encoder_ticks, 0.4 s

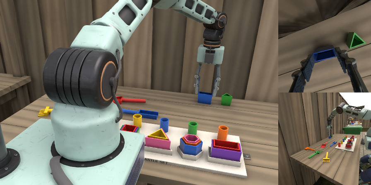R joints 3 62 -41 61 38 69 -35, 627 -241 820, 0 0 -100, -10 -99 0, 57. Torso joints 276. Base. Camera -356 -208 1202, 89 23 -39, 26 -97 1
2078,2749,1581,2746,2483,2836,1653,57,276,0,0,2048

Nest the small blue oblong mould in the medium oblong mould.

2077,2727,1577,2742,2471,2859,1659,52,276,0,0,2048
